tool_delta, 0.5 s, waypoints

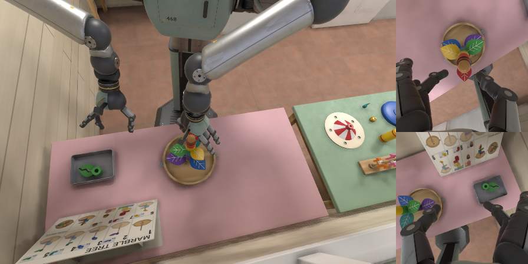R -246 680 312, -5 87 -49, -100 -1 8, 84, tips 0 -52 145, 23 103 129, 0 50 146, -23 99 132. L 27 691 295, 0 100 -2, -86 1 52, 53, tips 0 36 144, 23 -93 136, 0 -35 146, -23 -90 138. Base. Camera 1790, 6 91 40, 100 -7 0

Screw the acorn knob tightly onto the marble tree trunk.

R500500499500500500501t500500500i500500500m500500500r500503497 L458410465513524471530t500516500i500490493m500485500r500488491 B500500500
